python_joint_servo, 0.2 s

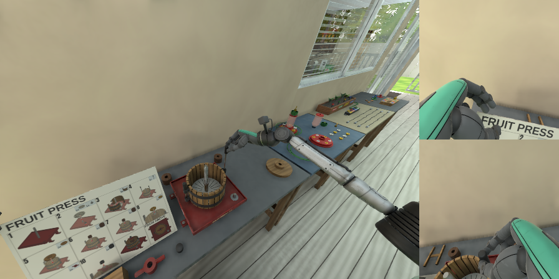R joints 42 46 -41 90 91 -46 23, 558 -116 296, -10 76 -65, 99 16 3, 4, tips 16 32 124, 17 57 126, 7 45 63, -10 43 56, -22 42 51. L joints 100 143 -111 123 102 -25 32, 286 523 305, 58 -49 -65, -64 -77 1, 28, tips 15 -25 124, 24 -68 126, 6 -68 125, -10 -40 66, -22 -39 59. Torso joints 400. Base. Camera 93 -6 675, 81 -5 -58, -6 -100 0
right.servo_j([0.731, 0.797, -0.712, 1.563, 1.582, -0.799, 0.405])
right.gripper.move(0.004)
right.move_thumb(0.016, 0.032, 0.124)
right.move_index(0.017, 0.057, 0.126)
right.move_middle(0.007, 0.045, 0.063)
right.move_ring(-0.010, 0.043, 0.056)
right.move_little(-0.022, 0.042, 0.051)
left.servo_j([1.737, 2.500, -1.939, 2.145, 1.773, -0.445, 0.566])
left.gripper.move(0.028)
left.move_thumb(0.015, -0.025, 0.124)
left.move_index(0.024, -0.068, 0.126)
left.move_middle(0.006, -0.068, 0.125)
left.move_ring(-0.010, -0.040, 0.066)
left.move_little(-0.022, -0.039, 0.059)
torso.move(0.400)
base.move(0.000, 0.000, 0.000)

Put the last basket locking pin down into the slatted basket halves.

right.servo_j([0.728, 0.789, -0.711, 1.548, 1.587, -0.798, 0.389])
right.gripper.move(0.000)
right.move_thumb(0.017, 0.043, 0.120)
right.move_index(0.018, 0.046, 0.122)
right.move_little(-0.022, 0.042, 0.050)
left.move_thumb(0.014, -0.025, 0.124)
left.move_little(-0.021, -0.039, 0.059)
